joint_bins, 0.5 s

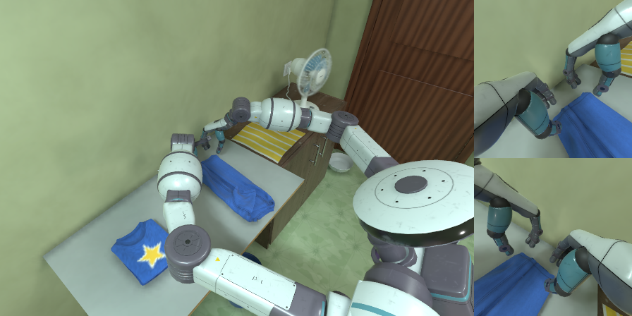R joints 117 50 -73 85 -105 61 -146, 922 -266 80, -2 23 -97, 100 9 0, 42, tips 22 27 153, 30 89 154, 6 89 154. L joints 129 13 -93 65 87 -51 31, 945 -153 77, -10 -19 -98, -89 45 0, 42, tips 22 -26 153, 30 -89 155, 6 -89 154. Torso joints 286. Camera 267 518 970, 40 -61 -69, -84 -54 0

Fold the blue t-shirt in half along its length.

126 128 127 129 126 126 129 117 128 123 128 128 133 128 128 133 128 126 128 127 131 124 130 134 117 128 133 128 128 123 128 128 123 128 128
